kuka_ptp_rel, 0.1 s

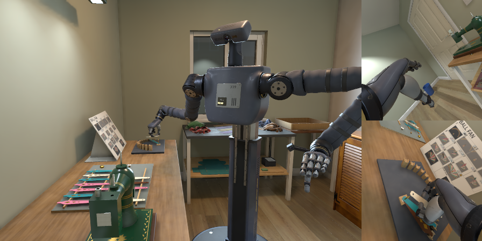R joints -47 27 101 60 78 -93 -88, -105 -696 69, -1 0 -100, 99 -16 -1, 6, tips 17 32 107, 18 61 108, 6 44 64, -10 42 58, -21 41 52. L joints -13 98 -66 132 -77 -77 145, 337 379 153, 72 0 -70, -70 0 -72, 96, tips 15 12 123, 21 -106 124, 4 -106 125, -13 -107 122, -28 -104 102. Torso joints 710. Base. Camera 1126 480 459, -79 -60 -16, -60 80 -1

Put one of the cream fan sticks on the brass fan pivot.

R: PTP_REL {A1 0.27, A2 -0.62, A3 0.11, A4 0.86, A5 -0.11, A6 0.58, A7 -0.37}
R: GRIP(0.0)
L: PTP_REL {A1 -0.01, A2 0.02, A3 -0.03, A4 -0.03, A5 -0.04, A6 -0.04, A7 0.07}
